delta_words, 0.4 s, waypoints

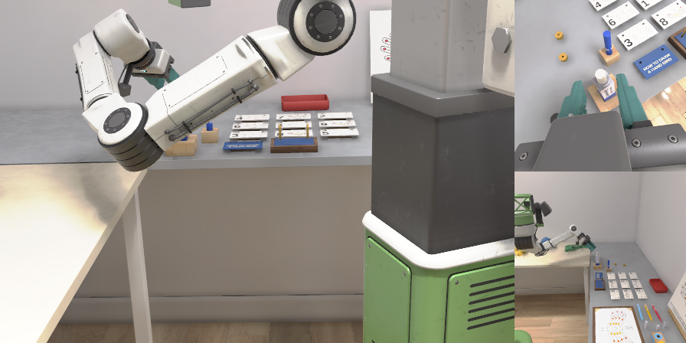R -219 331 1615, 33 64 70, 90 0 -43, 40. Base. Camera 509, -1 33 95, 100 4 0

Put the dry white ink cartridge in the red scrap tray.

R right 12 down 31 away 29 tipaway 0 close 6
